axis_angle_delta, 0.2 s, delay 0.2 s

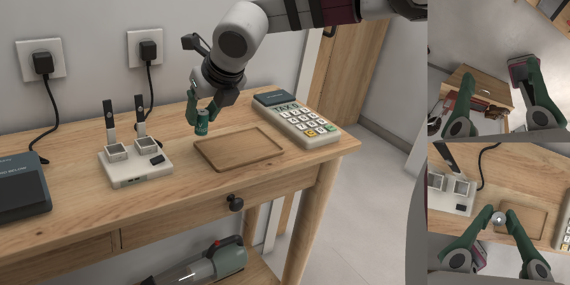R 325 -576 104, 33 -33 -88, -70 -71 0, 23. L 561 212 103, 0 0 -100, 0 -100 0, 100. Camera 156 29 454, 19 -81 -55, -96 -27 7

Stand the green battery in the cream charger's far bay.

right position: 8.6 4.9 0.7; rotation: 0.81 0.56 0.16 0.2; gripper: 0.0
left position: 0.1 0.0 -0.1; rotation: -0.48 0.88 -0.03 0.1
